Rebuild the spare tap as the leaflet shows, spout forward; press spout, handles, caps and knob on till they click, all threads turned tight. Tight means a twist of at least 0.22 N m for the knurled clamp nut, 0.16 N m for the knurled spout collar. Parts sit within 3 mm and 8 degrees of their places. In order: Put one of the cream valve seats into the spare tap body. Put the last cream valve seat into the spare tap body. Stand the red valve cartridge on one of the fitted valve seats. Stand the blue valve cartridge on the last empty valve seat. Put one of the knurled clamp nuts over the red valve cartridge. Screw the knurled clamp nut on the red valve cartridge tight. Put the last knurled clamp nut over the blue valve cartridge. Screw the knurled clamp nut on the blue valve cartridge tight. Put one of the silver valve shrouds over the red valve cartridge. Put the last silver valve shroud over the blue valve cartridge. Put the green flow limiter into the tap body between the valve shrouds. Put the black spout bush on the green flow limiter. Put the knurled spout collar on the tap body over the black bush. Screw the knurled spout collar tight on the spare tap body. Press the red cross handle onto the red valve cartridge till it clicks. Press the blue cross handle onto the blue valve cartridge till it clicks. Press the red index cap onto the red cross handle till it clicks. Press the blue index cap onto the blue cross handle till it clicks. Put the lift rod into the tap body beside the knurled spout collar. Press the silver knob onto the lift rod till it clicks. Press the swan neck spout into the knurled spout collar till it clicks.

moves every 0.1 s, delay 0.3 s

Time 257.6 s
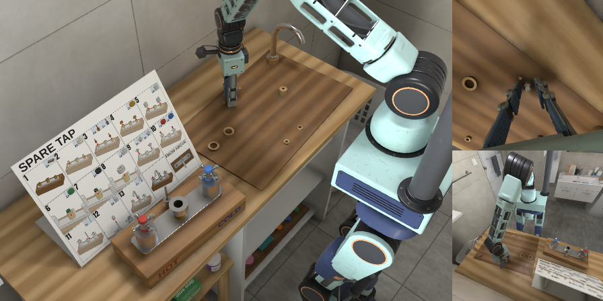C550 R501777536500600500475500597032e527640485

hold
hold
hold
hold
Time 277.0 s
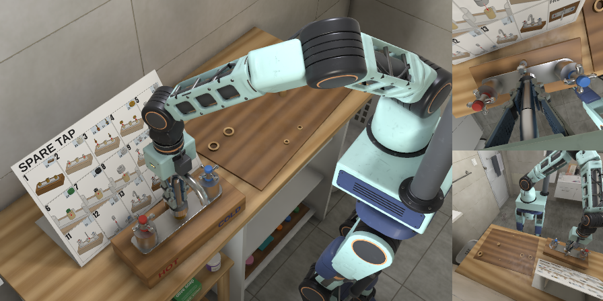C550 R469749425501600498571501570019e538630406

R500496500
hold
hold
R500497500500500500519
hold
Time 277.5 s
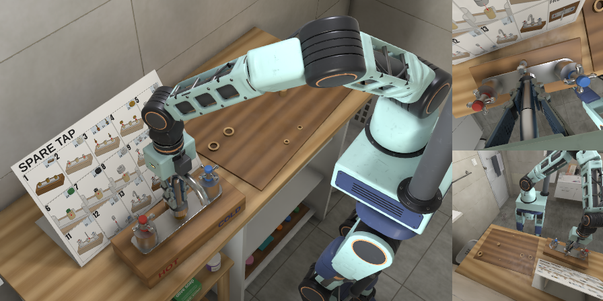C550 R469749425501600498571501570018e538629406

hold
hold
hold
hold
hold
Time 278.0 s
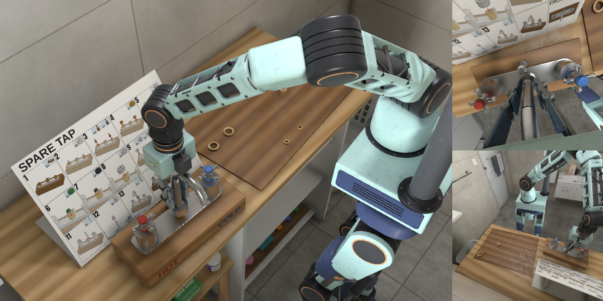C550 R469748425501600498571501570036e539629406

Re498494511
Re496489521
Re496489523
R500499501e496491522
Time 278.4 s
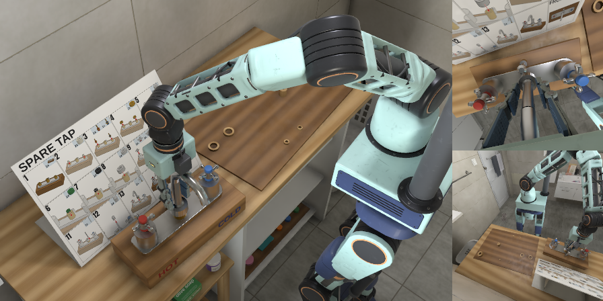C550 R469748425501600498571501570038e539629406

R500498500e497492521
R500489501e502491515
R500478501e508489507
R500465499e514486505
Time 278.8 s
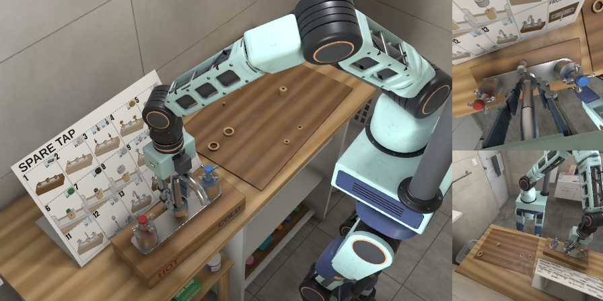C550 R469748425501600498571500570038e537624415

R500456499
R500450501
R501450501501500499500
R502451500
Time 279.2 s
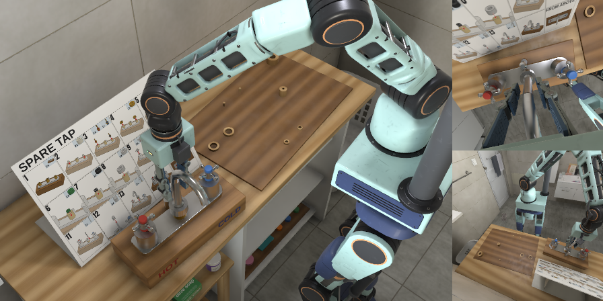C550 R469739425501600498571501570038e541619420

R503452500
R516462503
R530475505
R534486504
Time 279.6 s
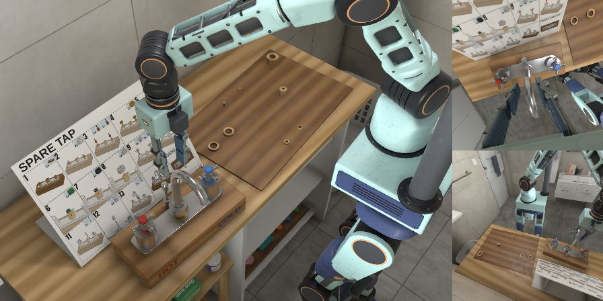C550 R469714425501600499571500570038e549612423

R530494504
R521499503
R513500502
R506500501
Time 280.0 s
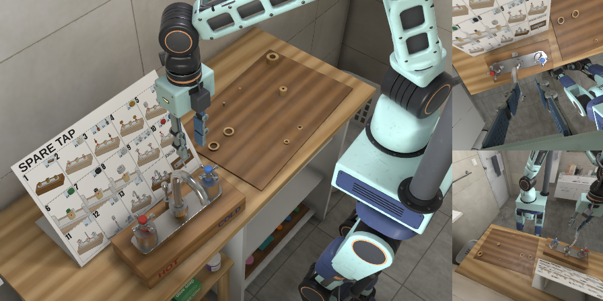C550 R480704426501600499571501570038e562604429

hold
hold
hold
hold
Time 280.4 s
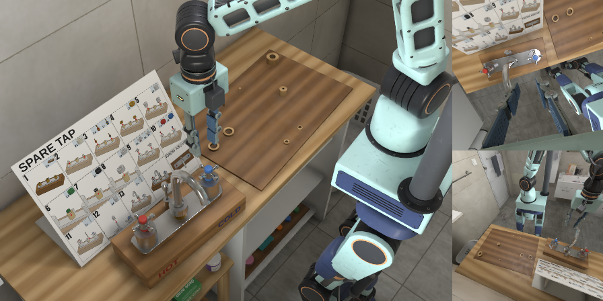C550 R486704427501600499571500570038e567601432

hold
hold
hold
hold
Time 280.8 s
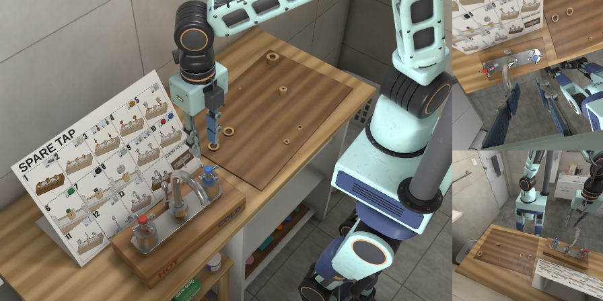C550 R486704427501600499571500570038e567601431

hold
hold
hold
hold
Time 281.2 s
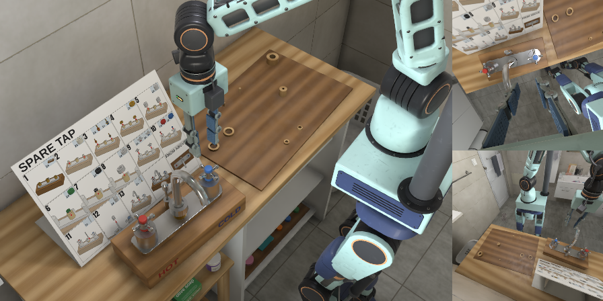C550 R486704427501600499571500570038e567601431

done
